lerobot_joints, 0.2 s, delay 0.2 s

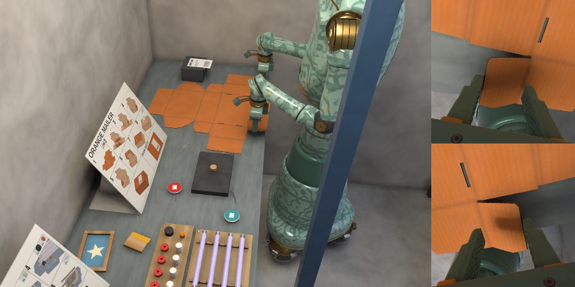R joints -8 -2 -6 113 49 -128 53, 296 -181 855, 0 10 -99, -2 -99 -10, 47. L joints 0 10 -27 109 55 -123 72, 300 125 853, 0 -10 -100, -1 -100 10, 48. Torso joints 458. Base. Camera 251 1500 1968, 12 -74 -67, -99 -16 1
{"right_j1.pos": -7.5, "right_j2.pos": -1.9, "right_j3.pos": -6.0, "right_j4.pos": 112.7, "right_j5.pos": 48.7, "right_j6.pos": -127.9, "right_j7.pos": 53.1, "right_grip.pos": 43, "left_j1.pos": -0.4, "left_j2.pos": 9.7, "left_j3.pos": -26.7, "left_j4.pos": 109.4, "left_j5.pos": 55.0, "left_j6.pos": -123.3, "left_j7.pos": 72.0, "left_grip.pos": 43, "t1.pos": 458.0, "forward.pos": 0.0, "left.pos": 0.0, "turn_left.pos": 0.0}

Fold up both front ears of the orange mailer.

{"right_j1.pos": -7.8, "right_j2.pos": -0.8, "right_j3.pos": -4.2, "right_j4.pos": 112.6, "right_j5.pos": 51.4, "right_j6.pos": -126.5, "right_j7.pos": 51.2, "right_grip.pos": 41, "left_j1.pos": -1.4, "left_j2.pos": 11.5, "left_j3.pos": -25.1, "left_j4.pos": 110.1, "left_j5.pos": 56.7, "left_j6.pos": -120.1, "left_j7.pos": 69.7, "left_grip.pos": 41, "t1.pos": 457.6, "forward.pos": 0.0, "left.pos": 0.0, "turn_left.pos": 0.0}
